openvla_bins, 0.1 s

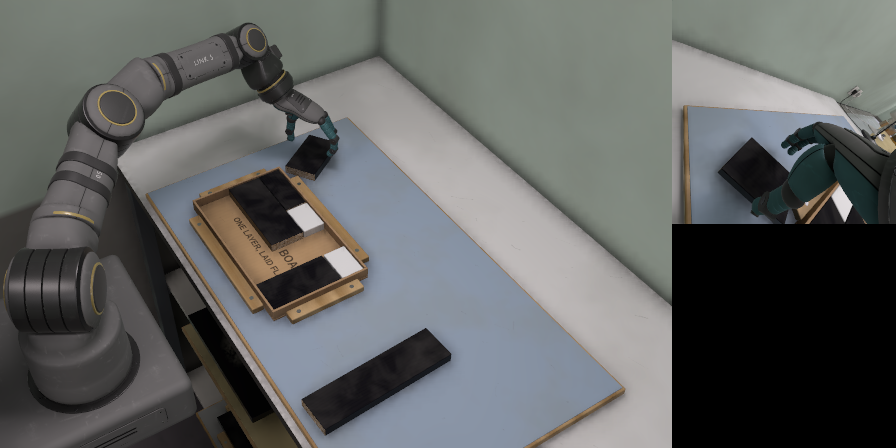R -44 -147 1504, 4 67 74, 91 29 -30, 69, tips 13 -2 105, 18 80 105, 3 80 105. Base. Camera 1007, -1 -71 -70

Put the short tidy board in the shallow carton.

128 131 131 128 128 128 219 128 128 128 128 128 128 128 128 128 128 128 128
